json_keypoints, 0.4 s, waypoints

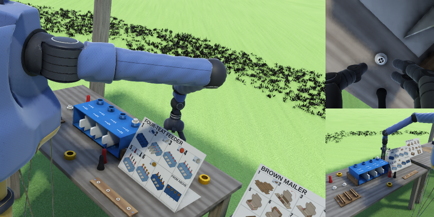R 754 -495 92, 0 0 -100, -19 98 0, 52, tips 0 -38 177, 15 36 178, -15 36 178. Base. Camera -868 -838 1093, 88 23 -43, 31 -94 14
{"arm": {"points": [753.9, -495.6, 211.7, 760.3, -530.6, 91.7, 746.8, -460.1, 91.8], "thumb": [0.0, -38.0, 176.5], "index": [15.2, 36.3, 177.8], "middle": [-15.2, 36.4, 177.9]}, "base": [0.0, 0.0, 0.000]}

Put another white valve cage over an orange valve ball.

{"arm": {"points": [752.1, -494.1, 141.2, 759.3, -529.4, 21.2, 745.8, -458.6, 21.2], "thumb": [0.0, -38.1, 176.5], "index": [15.2, 36.4, 177.8], "middle": [-15.2, 36.6, 177.8]}}
